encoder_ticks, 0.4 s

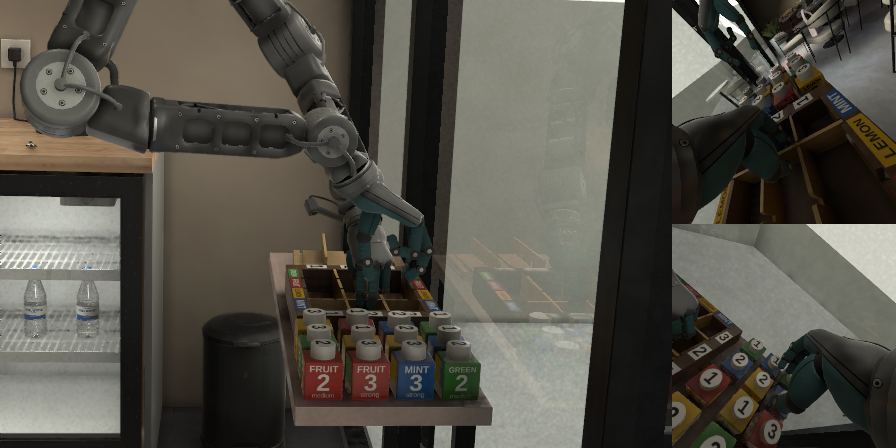R joints -31 22 3 119 22 -50 -3, 357 -303 166, 0 0 -100, 99 17 0, 42, tips 15 18 124, 24 75 125, 6 76 125, -10 40 66. L joints 40 17 -100 70 64 -16 -26, 356 -69 37, 5 -7 -100, -13 99 -8, 10, tips 15 -33 124, 25 -57 126, 10 -59 125, -10 -43 56. Torso joints 610. Base. Camera 116 -1829 582, 10 97 -22, 99 -10 4
1691,2295,2086,3397,2301,1483,2014,42,15,18,124,24,75,125,6,76,125,-10,40,66,2506,2236,907,2850,2772,1868,1755,10,15,-33,124,25,-57,126,10,-59,125,-10,-43,56,610,0,0,2048

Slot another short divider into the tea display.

1692,2295,2086,3397,2300,1484,2014,42,15,19,125,24,75,125,6,75,125,-10,40,66,2505,2247,920,2873,2746,1853,1776,20,15,-29,125,23,-64,125,7,-65,125,-10,-41,65,611,0,0,2048
